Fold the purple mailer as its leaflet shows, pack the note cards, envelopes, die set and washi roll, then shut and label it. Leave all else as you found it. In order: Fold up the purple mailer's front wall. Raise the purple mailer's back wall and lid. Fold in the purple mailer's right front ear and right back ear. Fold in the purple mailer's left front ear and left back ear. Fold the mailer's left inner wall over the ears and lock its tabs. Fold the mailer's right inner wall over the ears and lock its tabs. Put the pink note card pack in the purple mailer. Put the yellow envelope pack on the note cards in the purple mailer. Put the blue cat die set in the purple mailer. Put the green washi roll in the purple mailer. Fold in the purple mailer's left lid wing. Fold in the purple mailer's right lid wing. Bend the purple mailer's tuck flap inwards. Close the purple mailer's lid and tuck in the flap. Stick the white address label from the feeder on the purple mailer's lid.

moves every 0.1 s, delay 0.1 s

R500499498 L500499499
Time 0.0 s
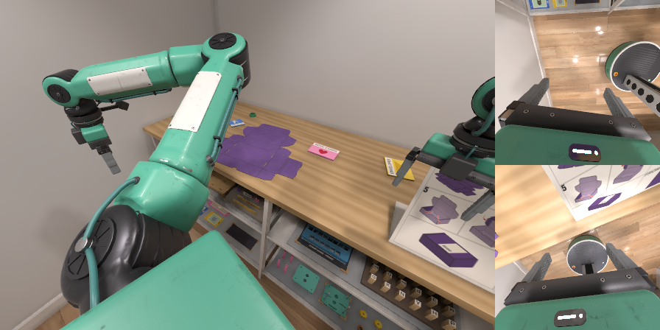C538 R594579319500600500564500423110e626537232 L395590365500600500564500423110e487523368 E551538

R500498498 L500498499
R500494499e499496502 L500494498e502496500
R500489499e499491502 L500489498e502490500
R499484498e500486501 L500484498e502485500
R499481498e500482501 L499480498e502482500
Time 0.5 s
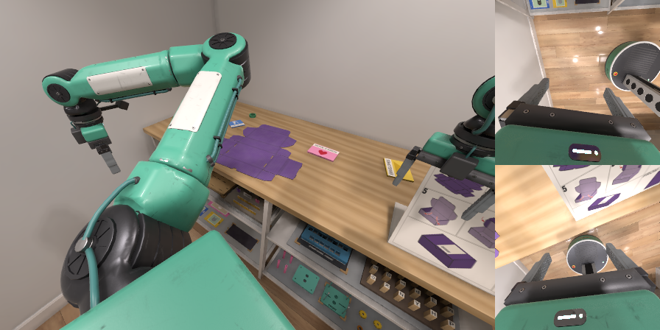C538 R594579319500600500564500423110e626537232 L395590365500600500564500423110e487523368 E551538

R500476498e499478501 L499475499e502479500
R500472499e498476502 L500472499e502477499
R500473499e499477502 L500473499e503478499
R500476498e499479502 L500476498e502479500
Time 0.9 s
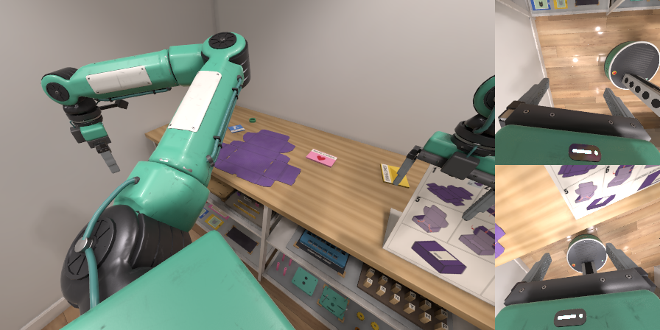C538 R594577319500600500564500423110e626535232 L395589365500600500564500423110e487522368 E551538

R500477498e500479501 L500476498e502479500
R500476498e499479501 L500476498e502479500
R500478498e499480502 L500478499e502480500
R500478498e499480502 L500478499e502480500
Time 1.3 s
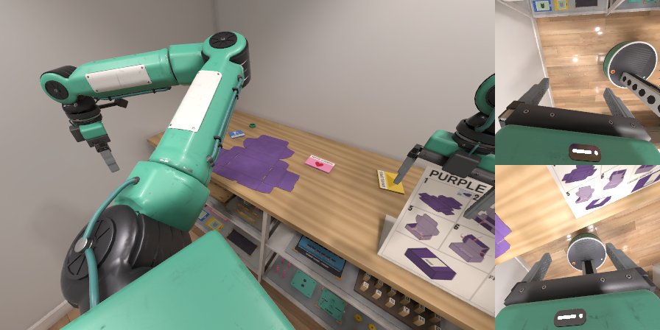C538 R594577319500600500564500423110e626535232 L395588365499600500564500423110e487522368 E551538

R499479499e499480502 L500479499e502480500
R499478499e499480502 L500478498e502480500
R500479498e500480502 L499478498e502480500
R500478498e500479501 L499477498e502479500
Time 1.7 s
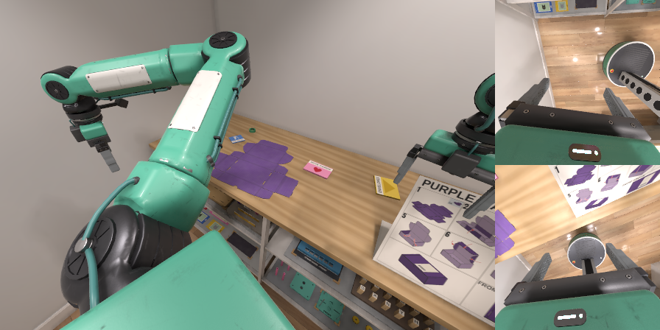C538 R594577319500600500564500423110e626535232 L395589365499600500564500423110e487522368 E551538

R500477498e499479501 L500477498e502479500
R500477498e499479502 L500477498e502479500
R500478498e499480502 L500478498e502480500
R500478498e499480502 L500478498e502480500
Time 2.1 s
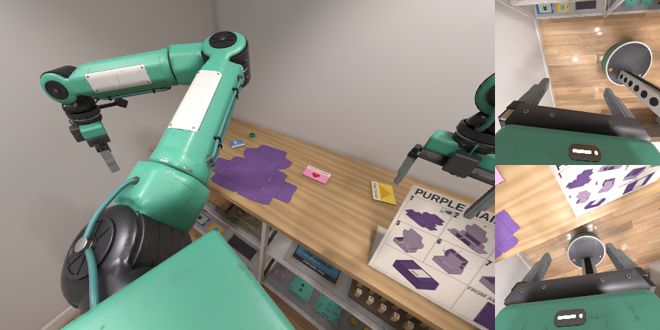C538 R594577319500600500564500423110e626536231 L395589365500600500564500423110e487523368 E551538

R499479498e499480502 L500479499e502481500
R499479498e499480502 L500479499e502481500
R500479498e499481502 L500479498e502481500
R500479499e499481502 L500479498e502480500
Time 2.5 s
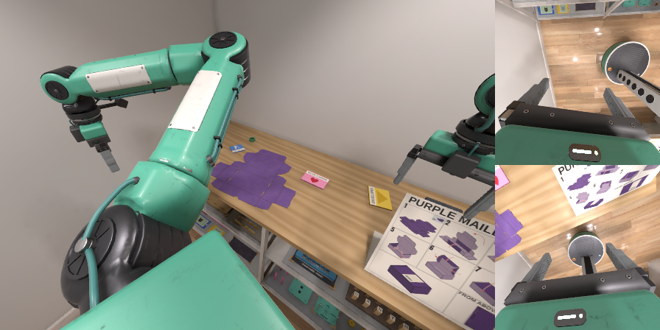C538 R594577318500600500564500423110e626536231 L395589365500600500564500423110e487523368 E551538

R500479498e499481502 L499478498e502480500
R500480498e500482502 L499480498e502481500
R500483498e500483502 L500484498e502483501
R500489498e500487502 L500489498e502487501
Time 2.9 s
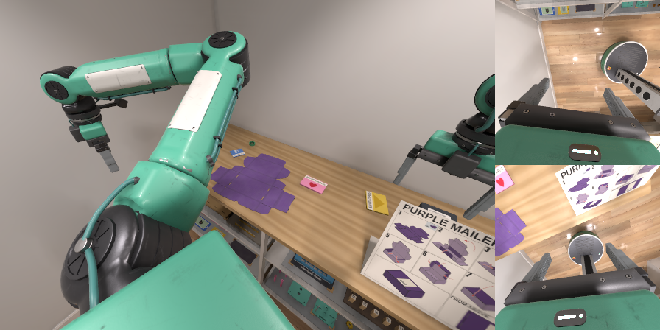C538 R594578319500600500564500423110e626536231 L395589365499600500564500423110e487522368 E551538

R500495498 L500494499
hold
hold
hold
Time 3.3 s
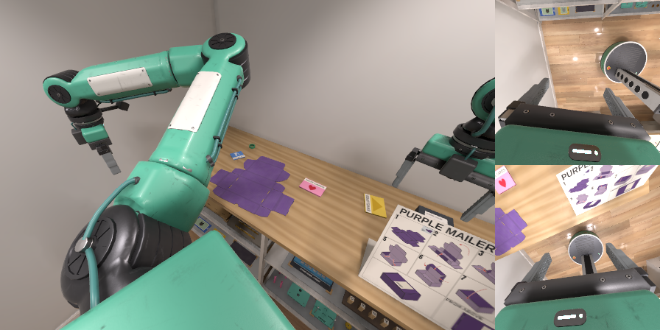C538 R594579319500600500564500423110e626537231 L395590365500600500564500423110e487523368 E551538

R499498498
hold
B502503506
B508511519
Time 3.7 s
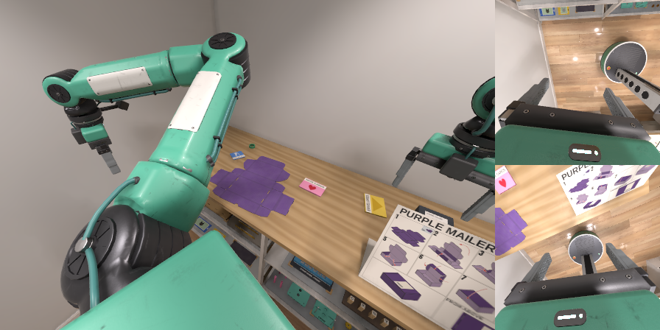C538 R594579319500600500564500423110e626537232 L395590366499600500564500423110e486523369 E551538

B515521536
B520530552
L497503506 B523537562
B526541568
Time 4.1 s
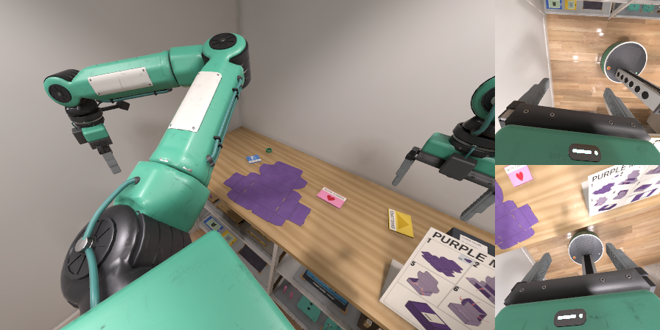C538 R594579319500600500564500423110e625537233 L395590366499600500564500423110e486524369 E551538

B526541569
B524538564
B520532555
B515523541
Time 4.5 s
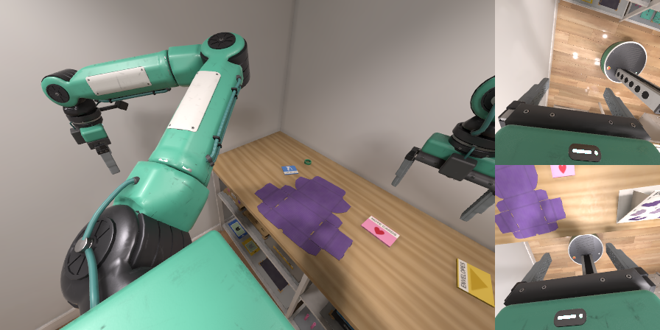C539 R594579318501600500564499423110e627537226 L395591364500600500564500423110e489523365 E551538

B509513524
B505506512
B508506515
B517511530
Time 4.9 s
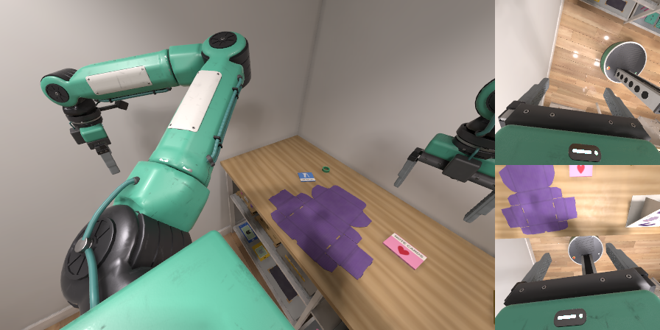C538 R594579318500600500564500423110e626537231 L395589365499600500564501423110e487523369 E551538

B526518546
B533523559
B537527566
B538528569
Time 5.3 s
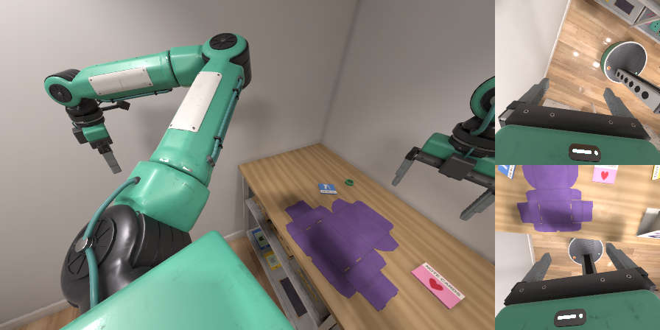C539 R594579319500600500564500423110e625537232 L395590366499600500564500423110e487524368 E551538

B536527566
B532523558
B525518546
B516512531
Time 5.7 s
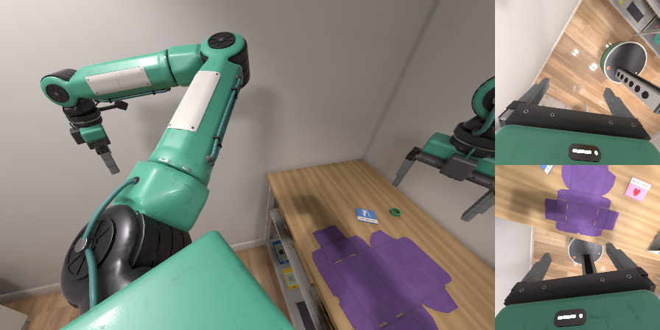C539 R594579318501600500564499423110e626537230 L395590365500600500564500423110e486523367 E551538

hold
hold
hold
hold
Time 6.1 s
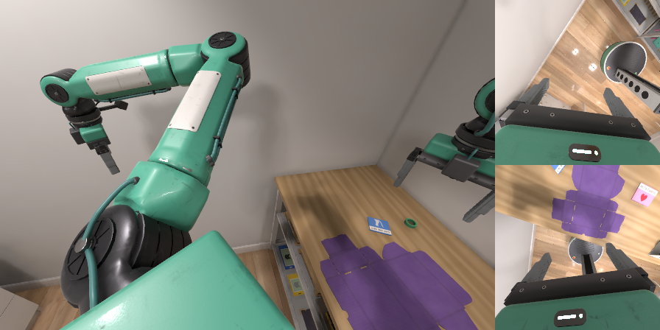C538 R594578318500600500564500423110e626537231 L395590365500600500564500423110e487523369 E551538

hold
hold
hold
hold
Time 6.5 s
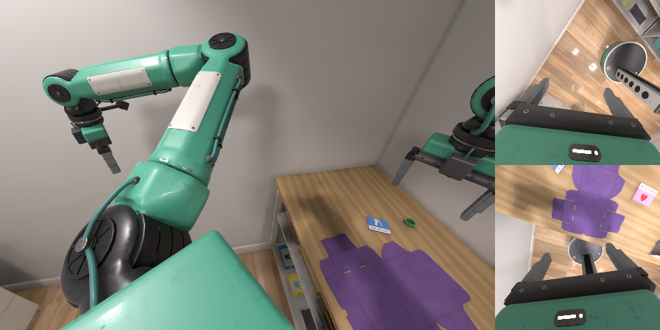C539 R594579319500600500564499423110e626537231 L395590365499600500564500423110e487523367 E551538

hold
hold
hold
E493501
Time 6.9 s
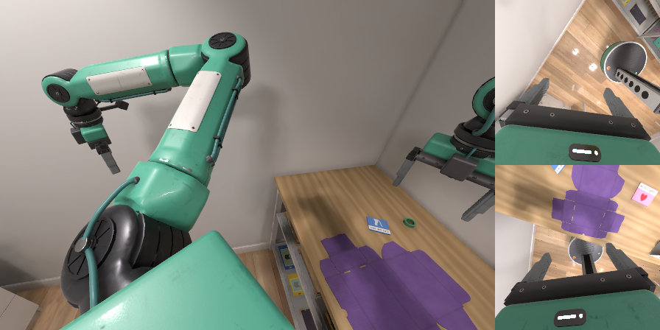C538 R594579319500600500564500423110e626537232 L395590365500600500564500423110e487523368 E551538

E473502
E443505
E409508
E380510
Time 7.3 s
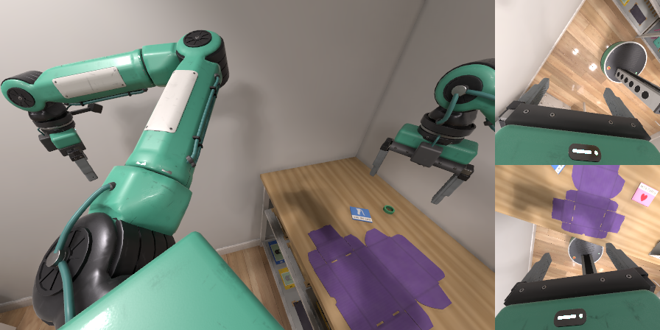C539 R576578335500600500577500436110e623537255 L371590343500600500577500436110e461523363 E540539

E358512
E346513
E346513
E357512
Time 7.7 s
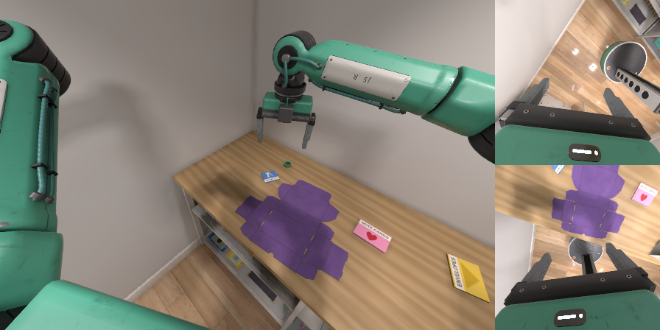C543 R490577360500600500600500501110e577535330 L328589235500600500600500501110e383522308 E500543

E380510
E410508
E446505
hold
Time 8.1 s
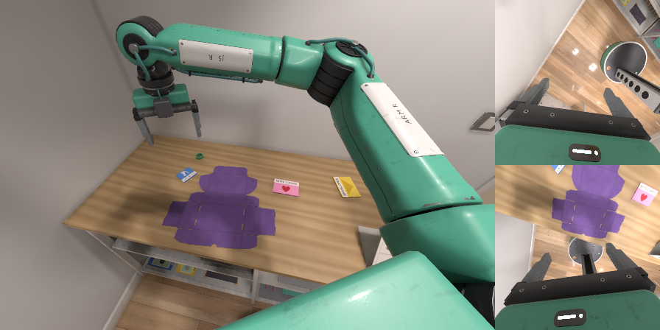C545 R444577348500600500593500536110e537535351 L337588174500600499593500536110e363521262 E479545

hold
hold
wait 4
R501500498
R499502495498501502500
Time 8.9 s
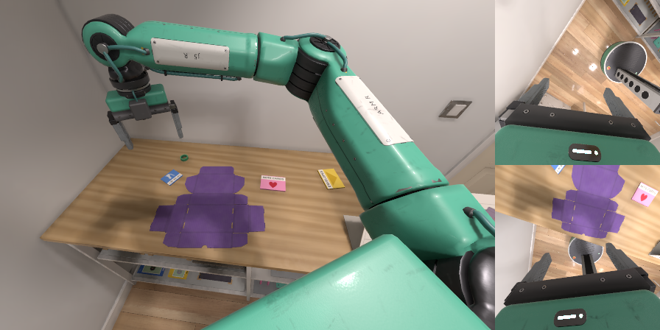C545 R440577347500600500592500539110e533535353 L339588169500600499592500539110e362521258 E477545

R496504490495503503500e501504501
R494506485491505505500e500503501
R491507480488507506500e501504501
R489508475485510507500e502507502
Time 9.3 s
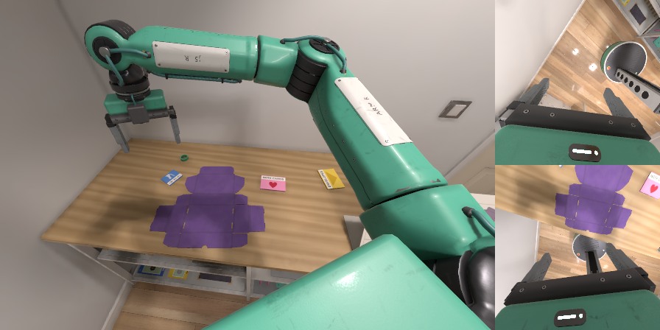C545 R438579342495599491594508534110e534536353 L339588169500600499592500539110e362521258 E477545

R486507470483512508500e501507502
R483505467479515508500e503507502
R482503465475517508500e504510503
R480499463472521507500e505513504
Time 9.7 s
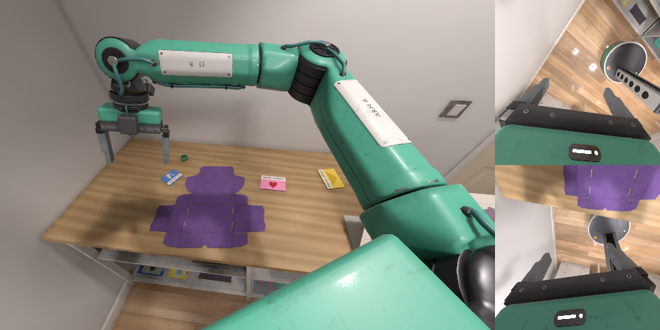C545 R430582327478590463596526507110e535539354 L339588169500600499592500539110e363521258 E477545

R479495464469524506500e505513504
R477489467465527504500e507514504
R475485473462529501500e507516504
R474483481458532498500e507516504
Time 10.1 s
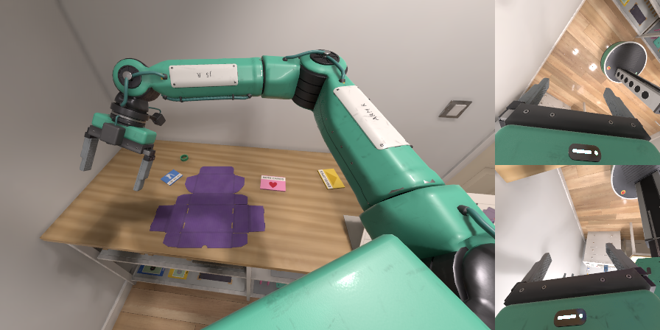C545 R421580315458568440590525464110e538544356 L339588169500600499592500539110e362521258 E477545

R474482492456535495500e507514503
R474485504454536492500e507515503
R475490515451537490500e507517503
R478498527450539487500e508517503
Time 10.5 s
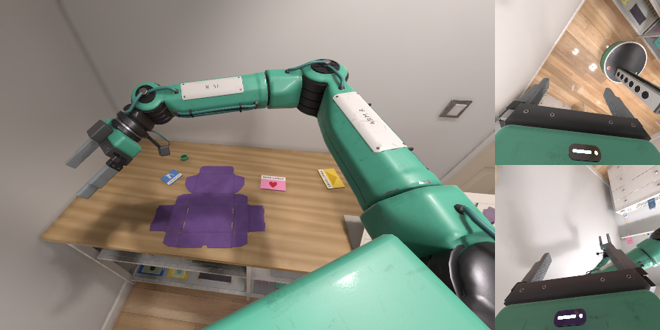C545 R409573313429532437560478423110e541549357 L339588169500600499592500539110e363521258 E477545

R483511537450539484500e509519503
R490523544450540482500e510519503
R498538548450540480500
R507550548451540479500
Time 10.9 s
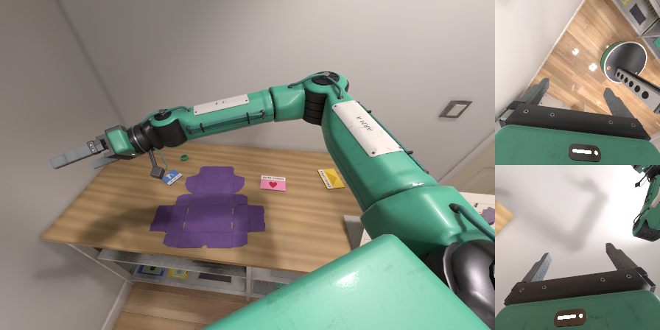C545 R402581330406517469503417444110e546556358 L339589169500600499592500539110e362521258 E477545

R517563544452540478500e508516501 Le502502502
R528570538455540476500e509517501
R539576528459539475500e508514500 Le502502503
R548576518462538474500
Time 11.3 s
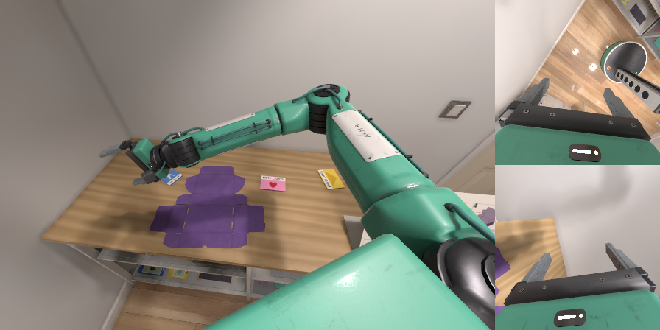C545 R412611349412546509458414529110e550562358 L339588169500600499592500539110e363521257 E477545

R555575508466537474500
R560569498470534474500
R563562490473532474500
R563553485477529474500e504505500
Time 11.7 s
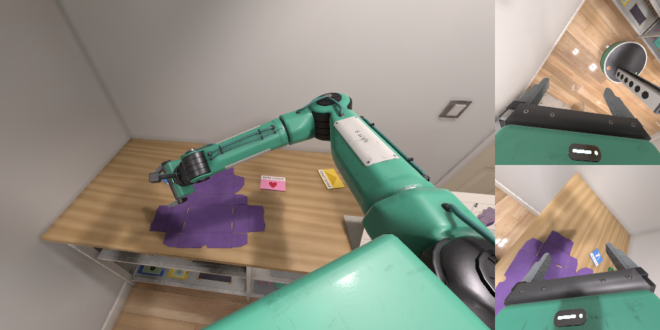C545 R433638350439577518460451577110e554568358 L339588169500600500592500539110e362521257 E477545

R561544481481526475500e502503500
R557534479484522477500
R552526478486519479500
R545519480489515482500
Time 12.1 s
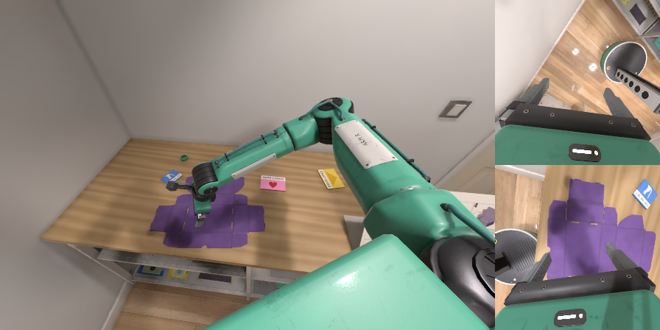C545 R458656342475596510482485597110e556570358 L339588169500600499592500539110e362521257 E477545

R537513482492512485500
R529508486494509488500
R521505490496506491500
R512502494498503495500
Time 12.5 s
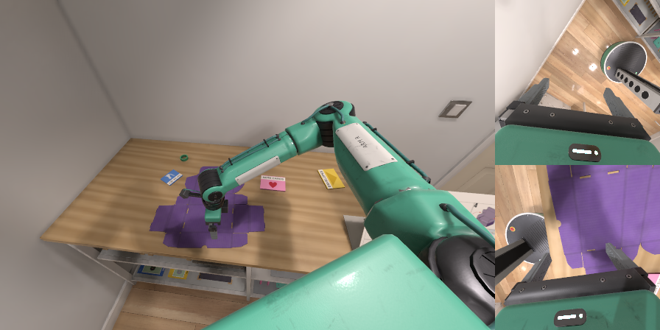C545 R472661336497600501498499600110e557571358 L339588169500600499592500539110e362521258 E477545

R505500497499501498500
hold
hold
hold
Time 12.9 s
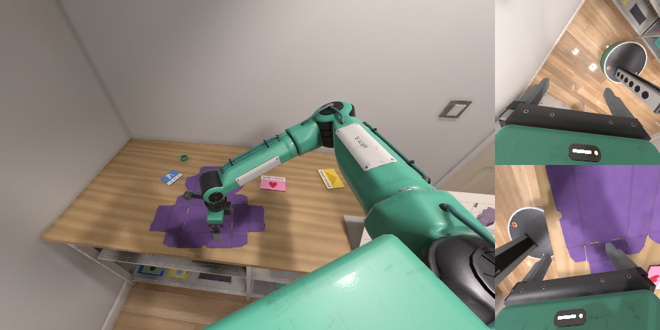C545 R474662335500600500499500600110e557571358 L339588169500600499592500539110e362521258 E477545

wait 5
L502498499
L502497499499500500500
R502499499 L502496499498499500500
L503495499498499500500e501508507
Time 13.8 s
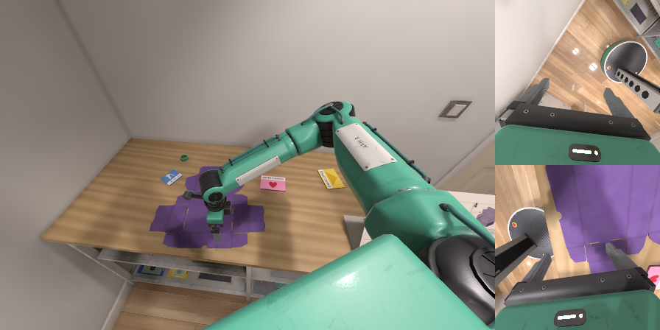C545 R474662335500600500499500600110e557571358 L339587169500600498592501540110e363521258 E477545

L503494499498499500500
L503492499497498500500
L503491499496498500500
L504490499495498500500e503511512
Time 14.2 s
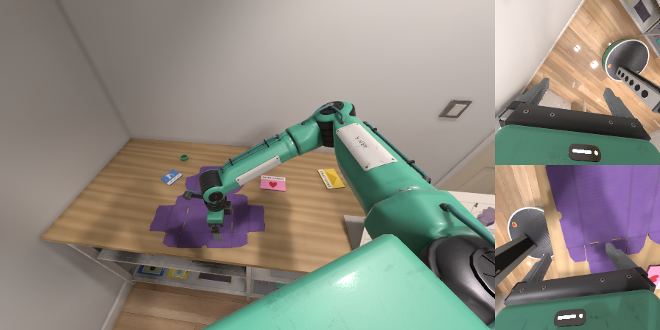C545 R474661335500600500499500600110e557571358 L340584169500600493591503542110e363523261 E477545

L504489500495497500500e502515513
L504488501495497500500e503516514
L504487501494497500500e505514515
L504486502493497500500e506515516
